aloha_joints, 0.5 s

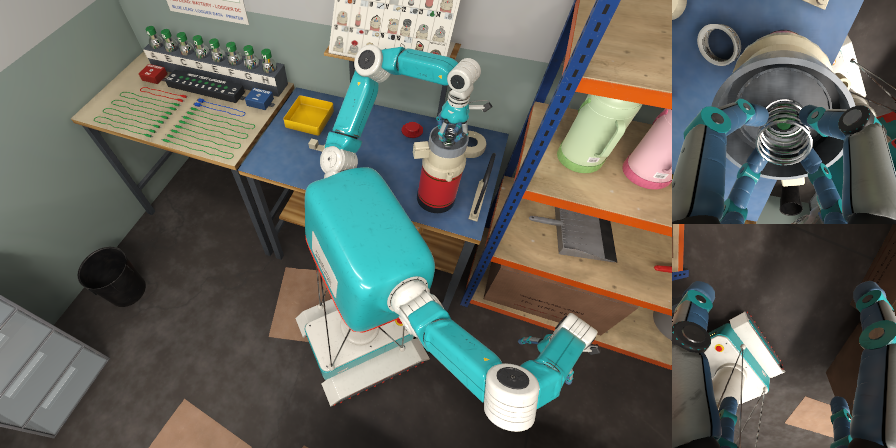R joints 18 124 -25 120 -66 66 2, 335 -505 829, 0 -2 -100, -96 -30 0, 126, tips 0 -72 124, 72 0 123, 0 73 123, -73 0 123. L joints 139 62 -92 95 -46 99 -10, 400 152 1088, -1 0 -100, 31 -95 0, 38, tips 0 25 123, 26 0 122, 0 -26 123, -26 0 122. Torso joints 274. Base. Camera -256 -611 2019, 18 54 -82, 92 -40 -6
[2.423, 1.074, -1.603, 1.654, -0.805, 1.722, -0.178, 0.30, 0.000, 0.025, 0.123, 0.026, 0.000, 0.122, 0.000, -0.026, 0.123, -0.026, 0.000, 0.122, 0.323, 2.163, -0.430, 2.087, -1.155, 1.144, 0.038, 1.00, 0.000, -0.072, 0.124, 0.072, 0.000, 0.123, 0.000, 0.073, 0.123, -0.073, 0.000, 0.123, 0.274, 0.000, 0.000, 0.000]

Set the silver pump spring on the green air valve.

[2.412, 1.081, -1.604, 1.679, -0.812, 1.703, -0.170, 0.19, 0.000, 0.017, 0.120, 0.015, -0.002, 0.118, 0.000, -0.013, 0.118, -0.015, -0.002, 0.118, 0.322, 2.163, -0.430, 2.087, -1.155, 1.144, 0.038, 1.00, 0.000, -0.072, 0.124, 0.073, 0.000, 0.123, 0.000, 0.073, 0.124, -0.073, 0.000, 0.123, 0.274, 0.000, 0.000, 0.000]
